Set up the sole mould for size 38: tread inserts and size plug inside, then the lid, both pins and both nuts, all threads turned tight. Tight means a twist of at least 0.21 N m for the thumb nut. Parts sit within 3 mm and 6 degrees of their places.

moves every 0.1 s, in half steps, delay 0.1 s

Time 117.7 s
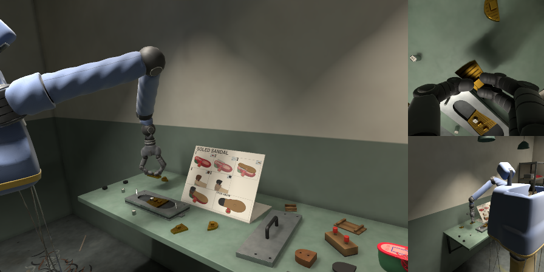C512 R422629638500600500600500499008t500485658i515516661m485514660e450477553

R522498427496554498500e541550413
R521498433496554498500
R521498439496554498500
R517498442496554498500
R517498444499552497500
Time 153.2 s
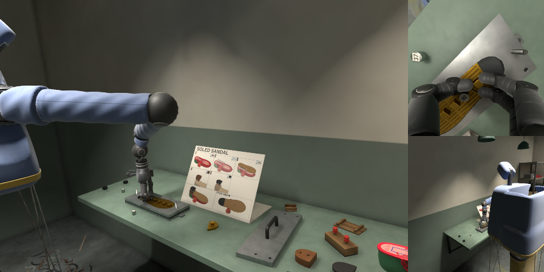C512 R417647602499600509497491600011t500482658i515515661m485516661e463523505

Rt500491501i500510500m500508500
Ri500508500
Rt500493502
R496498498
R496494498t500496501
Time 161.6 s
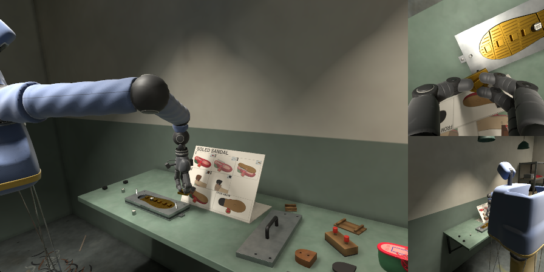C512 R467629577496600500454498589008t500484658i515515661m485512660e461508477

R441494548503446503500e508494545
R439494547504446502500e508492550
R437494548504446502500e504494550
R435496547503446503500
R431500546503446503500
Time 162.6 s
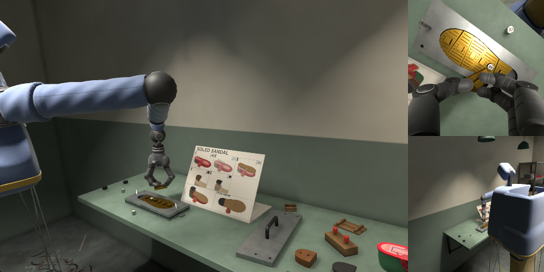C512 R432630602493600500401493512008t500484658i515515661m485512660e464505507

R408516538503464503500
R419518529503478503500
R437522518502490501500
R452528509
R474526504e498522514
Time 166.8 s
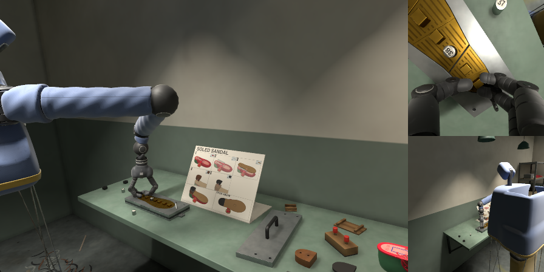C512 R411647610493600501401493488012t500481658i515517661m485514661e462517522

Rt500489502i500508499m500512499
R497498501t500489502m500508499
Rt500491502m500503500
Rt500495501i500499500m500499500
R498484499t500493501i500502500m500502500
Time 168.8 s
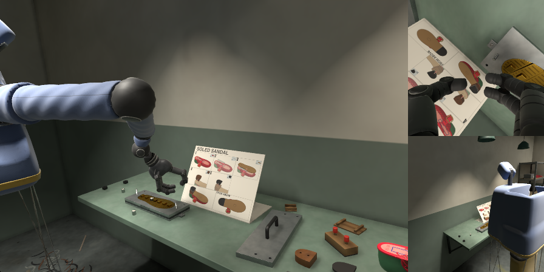C512 R469622568554580527416549523033t500472658i515527660m485527660e451510444

R601490427499520497500
R601490427498520499500
R603490428498520505500e478494457
R605490429496518514500e483488470
R605490429496518524500e493484486
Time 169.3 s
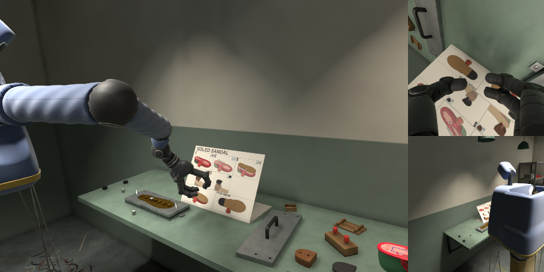C512 R497621549556581516420548537033t500472658i515527660m485527660e444509431

R605494427493518534500e503488503
R607492428492518542500e516490527
R610494427490516546500e530480555
R601500432492514542500
R596498438493514539500
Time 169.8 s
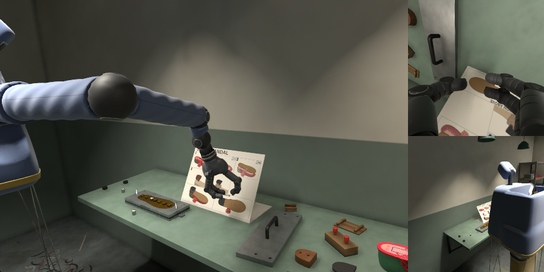C512 R525621529527596505414522546033t500472658i515527660m485527660e448505439

R586500440495512535500e542490591
R583502443497510527500e542492602
R579504446495508520500
R571508449495504511500
R564512456498502504500
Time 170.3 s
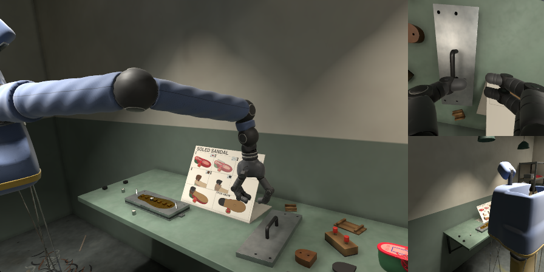C512 R547623514500600501416500554033t500472658i515527660m485527660e457504461

R548520462498500499500
R534524474
R516526485
R504524495
R496514498
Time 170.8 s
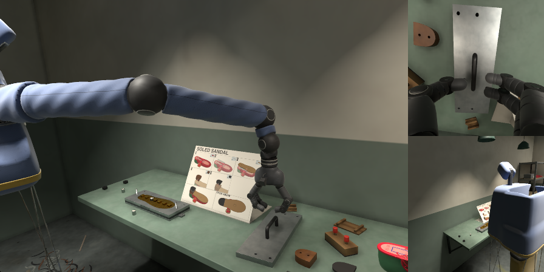C512 R558629507499600501416499554033t500472658i515527660m485527660e459509469

hold
hold
hold
hold
hold
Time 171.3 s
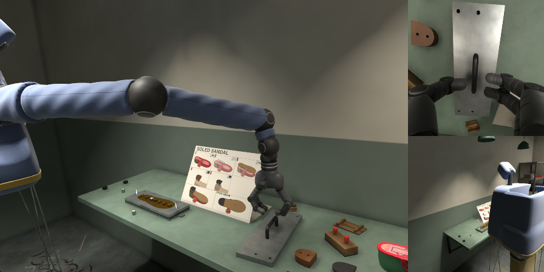C512 R558630507500600500416500554033t500472658i515527660m485527660e459509468

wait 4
R496506500
R498518499
R499530497
R501534498
R498534499
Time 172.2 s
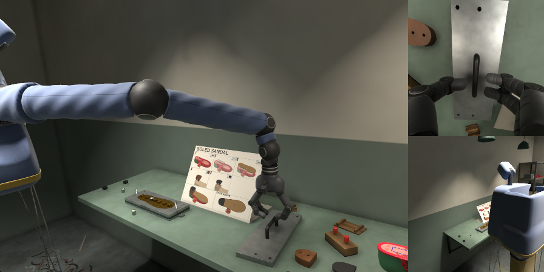C512 R558637506500600500416500554033t500472658i515527660m485527660e460513471

R497532501
R496524500
R496516500
hold
hold
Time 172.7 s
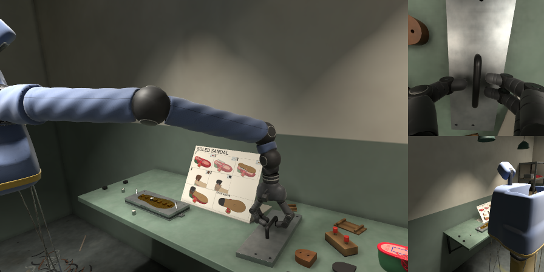C512 R558643506500600500416500554033t500472658i515527660m485527660e460516473

hold
hold
Rt500504500i500496500m500496500
Ri500495500m500495500
Rt500504500i500495500
Rt500503500i500495500m500495500
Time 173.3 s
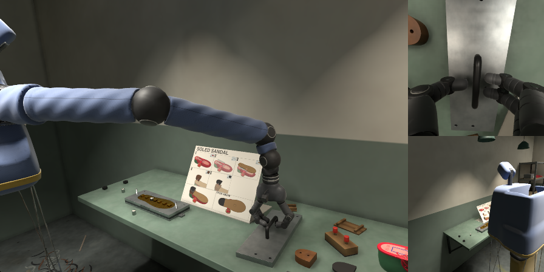C512 R558643506500600500416500554026t500475659i515523660m485523660e460516472

Rt500503500i500495500m500495500
Rt500503500i500495500m500495500
Rt500503500i500495500m500495500
Rt500504500i500495500m500495500
Rt500504500i500495500m500495500
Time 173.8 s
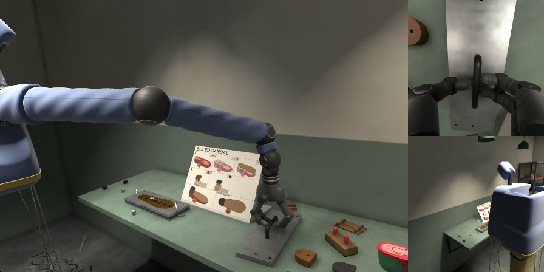C512 R558643506500600500416500554015t500479659i515517660m485517660e460516472

Rt500504500i500500499m500501500
Rt500504500i500501500m500501500
Rt500502498i500496498m500497498
Rt500508495i500490496m500490496
Rt500513491i500485493m500485493
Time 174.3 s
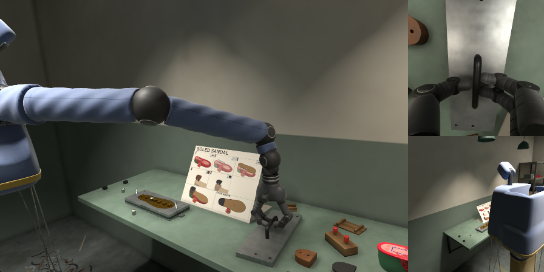C512 R558643507500600500416500554010t500483658i515516660m485516660e460516472

Rt500515490i500485492m500485492
R498486499t500515491i500485492m500485493
R498476499t500515491m500486493
R498466499
R496458500
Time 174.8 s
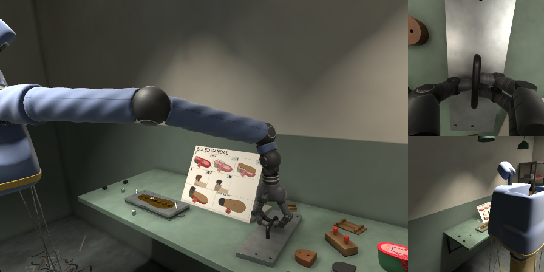C512 R559643506500600500416500554007t500484658i515513660m485513660e460515471

R493456501
R494450504
R497462503
hold
R495490498
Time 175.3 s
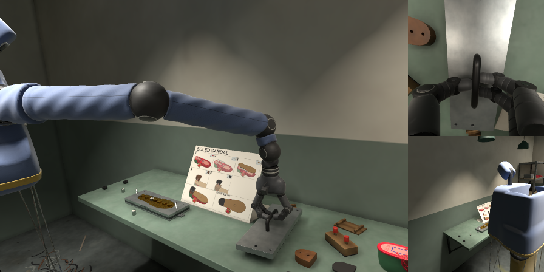C512 R558635507500600500416500554007t500484658i515513660m485513660e460512470

hold
hold
hold
hold
hold
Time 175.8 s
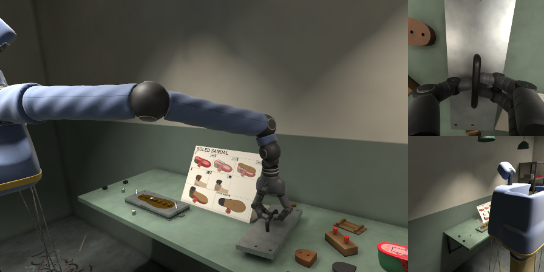C512 R558636506500600500416500554007t500484658i515513660m485513660e460512469

R486470487e500490500
R476452470
R466432449
R459424440
R456422432
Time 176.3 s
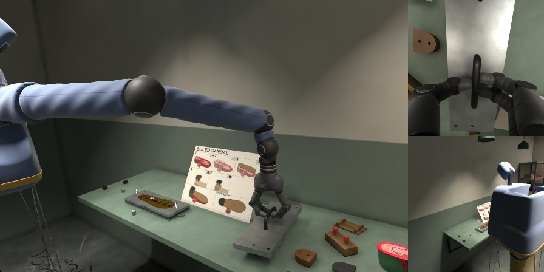C512 R554628499500600500416500554007t500484659i515513661m485513660e455506455

R454424431499498502500
R448430435499490502500
R439436446499482502500
R423450472499472502500
R415462503501464503500
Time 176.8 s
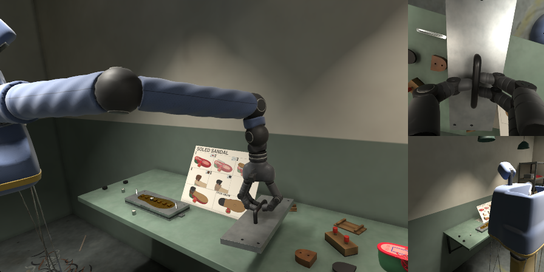C512 R541613483501600500411501546007t500484659i515513661m485513660e444502431

R417476528501462503500e481500469
R427482544502462501500e490498484
R434488549500462500500e493498490
R439488547500462500500e496500494
R443490544501462503500e500500500
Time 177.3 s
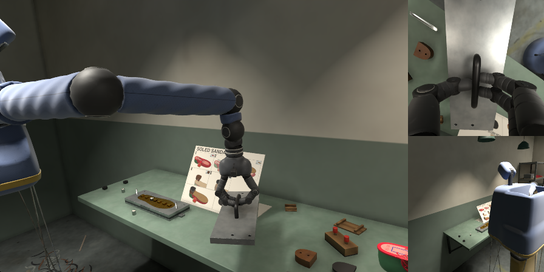C512 R522610491501600500401501515007t500484659i515513661m485513661e439502423

R446488546501460503500e503500503
R447486549502460501500e504500506
R447486549502462501500e504496506
R448486547502464501500
R448488547502464501500
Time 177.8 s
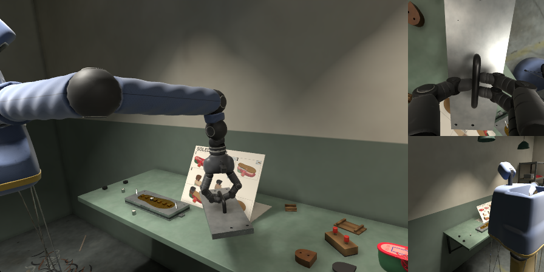C512 R509610503500600501402500480007t500484659i515513661m485513661e438502423

R447490549502462501500
R448490551500462500500
R448488553500462500500
R445488554502462501500
R439488558502462501500e511492518
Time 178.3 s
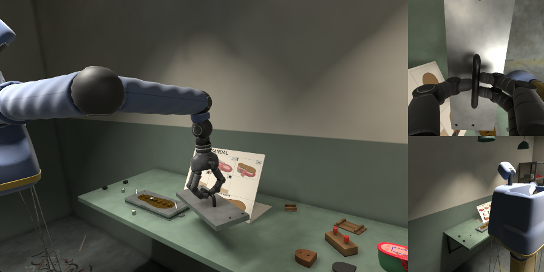C512 R496611516500600501414501448007t500484659i515513661m485513661e440501426

R434488564502464501500e515488524
R430488572502466501500e519488531
R430490574502472501500e521490536
R429492575500484500500e524494544
R429492575e525494546
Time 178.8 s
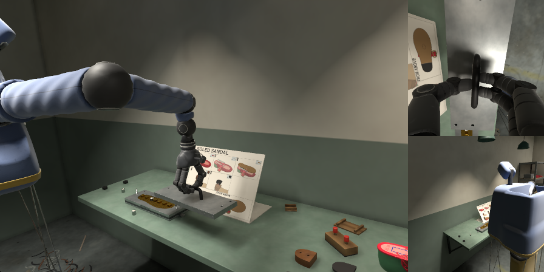C512 R479611533500600501433501426007t500484659i515513661m485513661e446498435

R428492577e526488554
R428490577502500501500e526488558
R428492577e527492562
R429492575e525492562
R431494576e525492571
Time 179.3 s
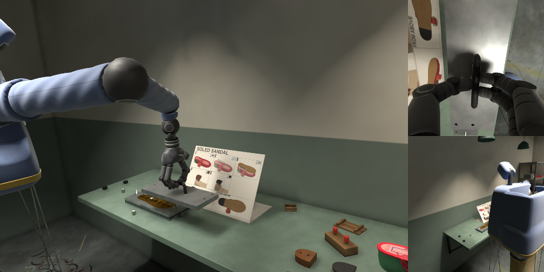C512 R461612553500600501434501425007t500484659i515513661m485513661e453496451

R430494578e525494575
R432496579e525494581
R430498578e522496582
R431500576e519500583
R433500575e517502584
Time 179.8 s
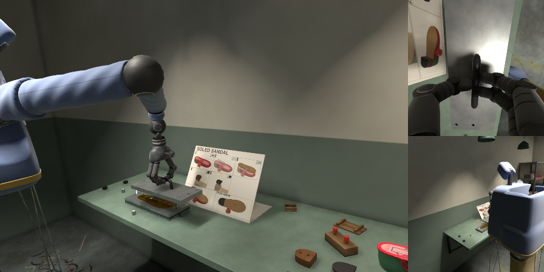C512 R444615573500600501434501425007t500484659i515513661m485513661e460494474

R439504571e514498581
R445508563
R455510550
R468512536
R483516519
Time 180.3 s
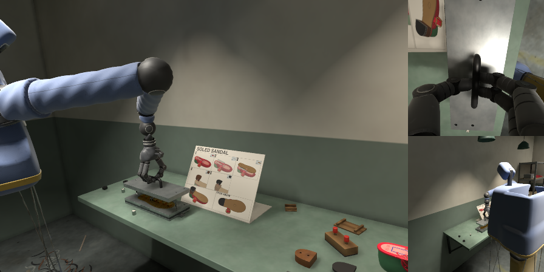C512 R430619590500600501434501425007t500484659i515513661m485513661e463496494

R493514506
R496504498
hold
hold
hold
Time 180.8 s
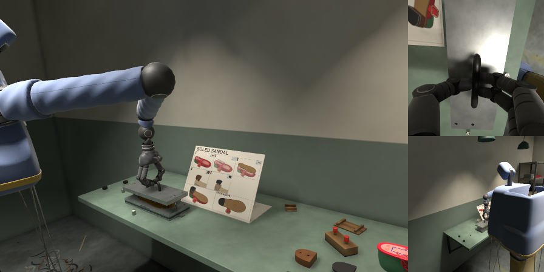C512 R429624591500600502434501425007t500484659i515513661m485513661e463498496

hold
hold
hold
hold
hold
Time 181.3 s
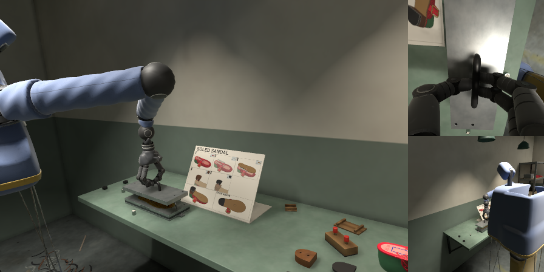C512 R429624591500600502434501425007t500484659i515513661m485513661e463498496

hold
hold
hold
hold
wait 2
R499498502
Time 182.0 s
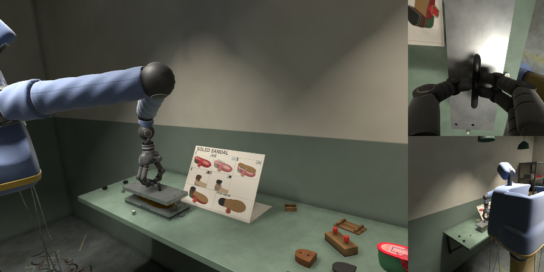C512 R429624591500600502434501425007t500484659i515513661m485513661e463498496

R499504502
R500504500
R497496501
R496492500t500516489i500486492m500486491
R496492500
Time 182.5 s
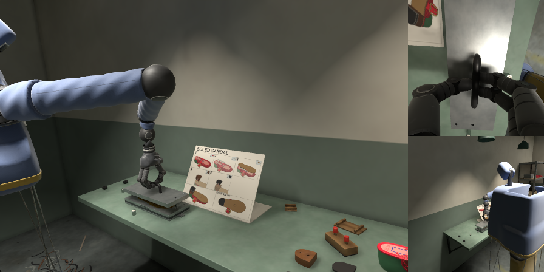C512 R430626591500600502434501425007t500484659i515513661m485513661e463500496

R496492498
R496492498
R497492501
R497494501
R497496501
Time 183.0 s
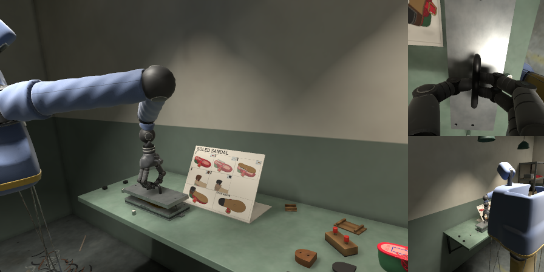C512 R430628591500600502434501425007t500484659i515513661m485513661e463501497

R496496498
R496496498
R497496501e500496500
R497494501
hold
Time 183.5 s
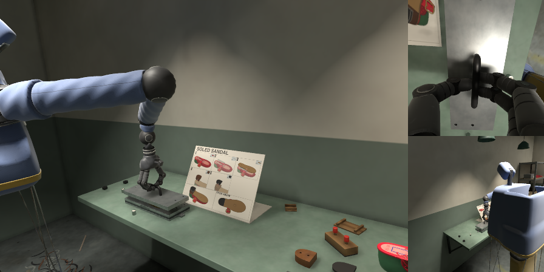C512 R429630591500600502434501425007t500484659i515513661m485513661e463501497

hold
hold
hold
hold
R497496501
R497504501
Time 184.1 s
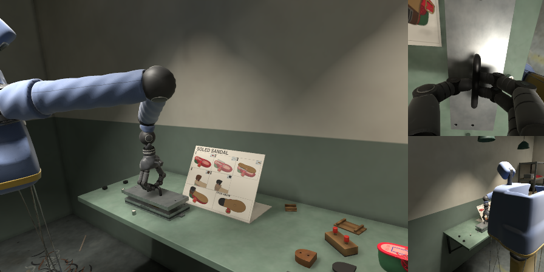C512 R429630591500600502434501425007t500484659i515513661m485513661e463501497

R497510501
R497512501
R496510498
R496506498
hold
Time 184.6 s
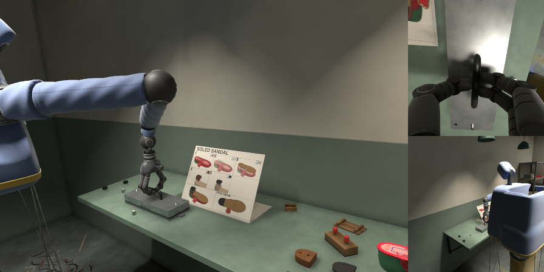C512 R430636591499600502434501425007t500484658i515513661m485513660e464505498

R497494501
R497494501
hold
R498502499t500512492i500489494m500489494
Rt500504497i500496498m500496498
Rt500499500i500501500m500501500
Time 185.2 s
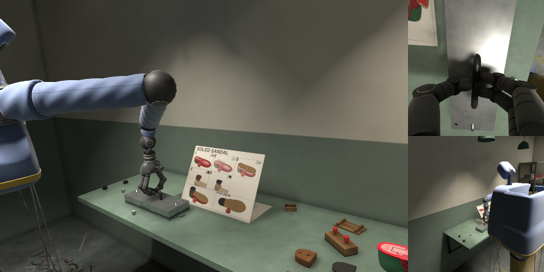C512 R430636592500600502434501425006t500484658i515512660m485513660e464505498

Rt500498501i500502501m500502501
Rt500497500i500503500m500503500
R496498500t500496500i500504500m500504500
Rt500491500i500509499m500509499
Rt500495501m500508500
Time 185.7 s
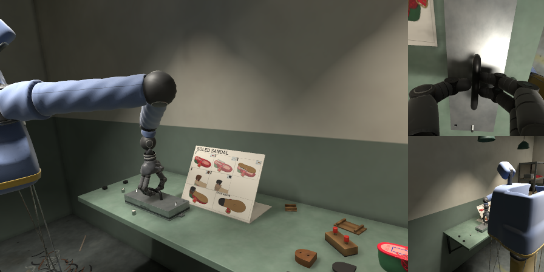C512 R429636591500600502434501425018t500478658i515518660m485518660e464505498

hold
hold
hold
hold
R498478499
R498456499
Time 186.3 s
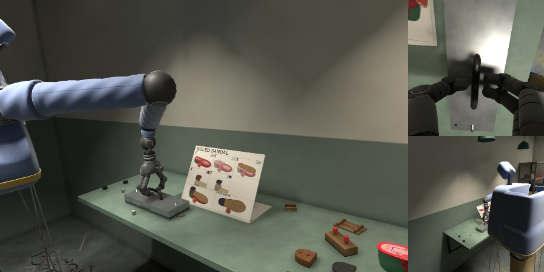C512 R429635591500600502434501425026t500475659i515523660m485523660e464505498

R497436501
R497428503498500499500e498460490
R497428501e496456494
R497436501
R497448501497500501500
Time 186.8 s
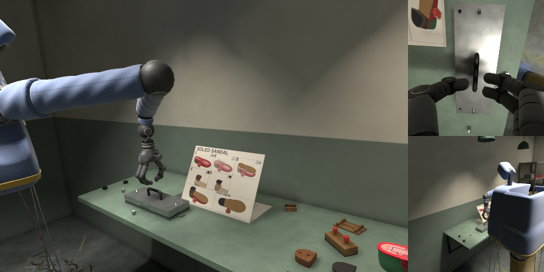C512 R429618591500600502434501425026t500475659i515523660m485524660e463495495

R497462501496500500500
R497476501
hold
hold
hold
hold
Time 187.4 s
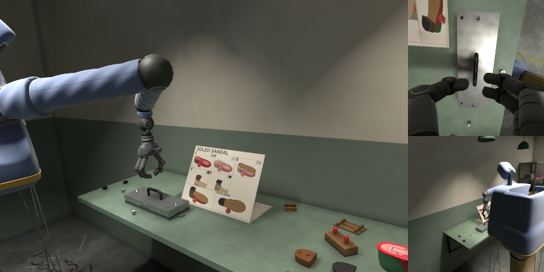C512 R430614591500600500434500425026t500475659i515523660m485524660e462492496

hold
B499497502
B499490505
B498482508
B498475511
B497469514
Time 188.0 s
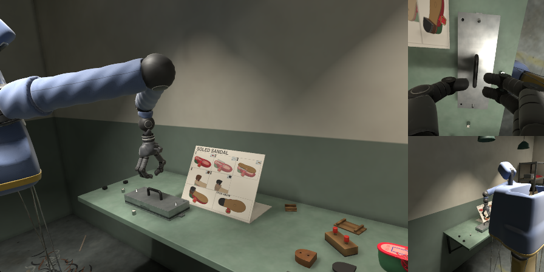C512 R432614589500600500435500424026t500475659i515523660m485524660e467492494

B496463517
B496458520
B496454521
B495451522
B495449523
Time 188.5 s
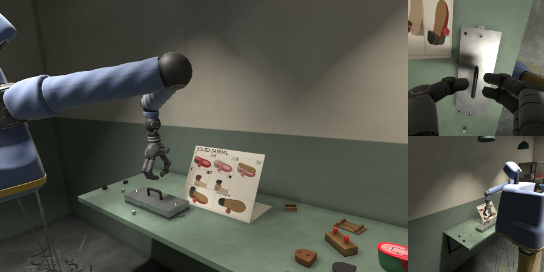C512 R441614583500600500441500419026t500475659i515523660m485524660e483492491

B496449523
B496450523
B495452522
B495455520
B496459518
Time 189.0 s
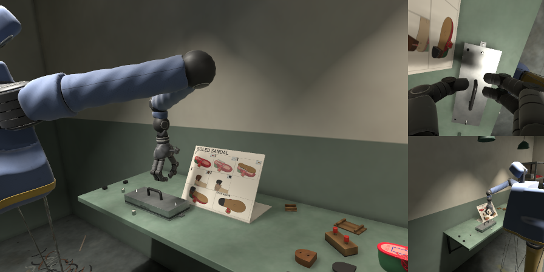C512 R452614576500600500448500415026t500475659i515523660m485524660e501492488

B497465516
B498471514
B498477510
B498484507
hold
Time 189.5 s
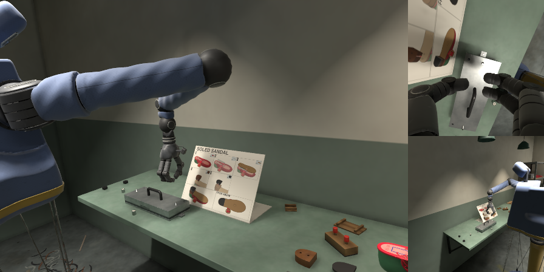C512 R458614573500600500451500413026t500475659i515523660m485524660e511492487

hold
hold
hold
hold
R517486488e501482478
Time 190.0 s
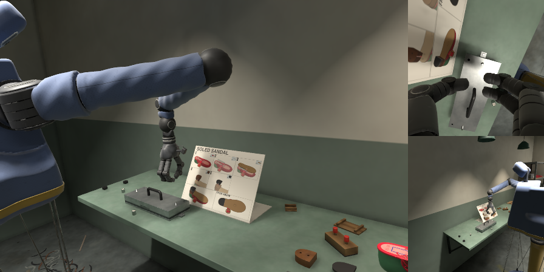C512 R458614573500600500452500413026t500475659i515523660m485524660e511492487

R534472475501500498500e500458460
R556466462506504495500e503466425
R574474448510506490500e509490392
R592482437514508485500e508510369
R601486431517510480500e502520360
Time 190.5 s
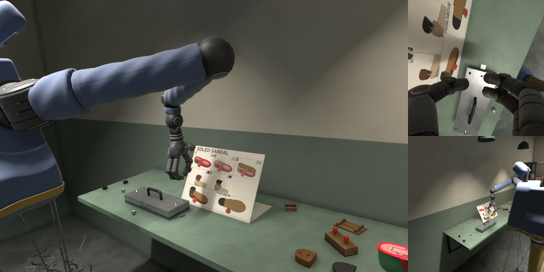C512 R475608562506600506449509415026t500475659i515523660m485524660e512486465

R604490428519514474500e496526358
R604492431519516472500e491536361
R601496431517516470500e486548365
R601500431514516471500
R604500431512516474500
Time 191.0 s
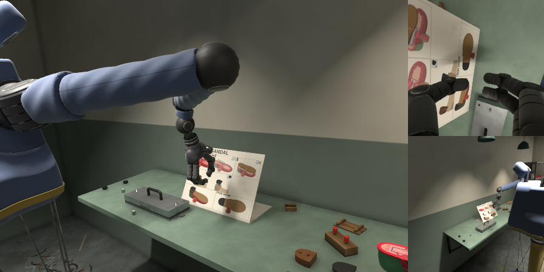C512 R503607544530594519443534425026t500475659i515523660m485524660e510495431

R606500432510518477500
R607502430505520484500
R607504430503520490500e471526418
R607504433501518496500e471518428
R609504434501518498500
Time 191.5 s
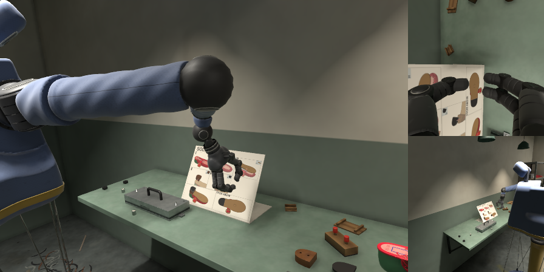C512 R532608527543589517436543437026t500475659i515523660m485524660e503503408

R609506431501520498500
R609508431500520500500
R609510431500518507500
R610510433498518516500
R610512433496518522500e506494515
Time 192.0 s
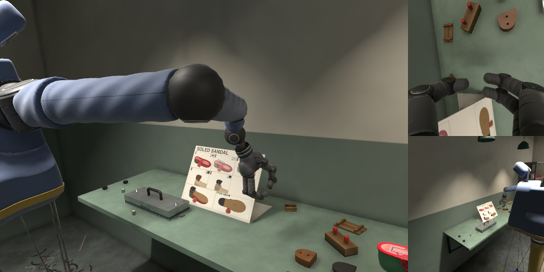C512 R561612509539591510424538448026t500475659i515523660m485524660e499507399

R611510435495518526500e518484539
R611512435494516528500e525484554
R607518433496516529500e530484570
R599520437497514528500
R592518444496512525500
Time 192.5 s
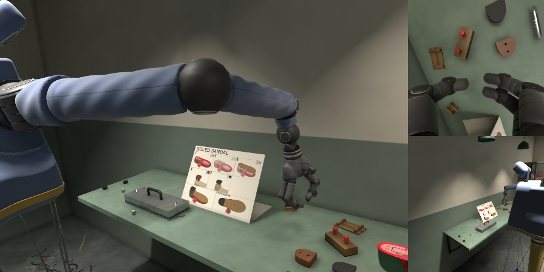C512 R590617491515599503410514459026t500475659i515523660m485524660e505503412

R584522448496508519500
R579526451496508515500
R572530454496506512500
R564534461498504506500
R554540468
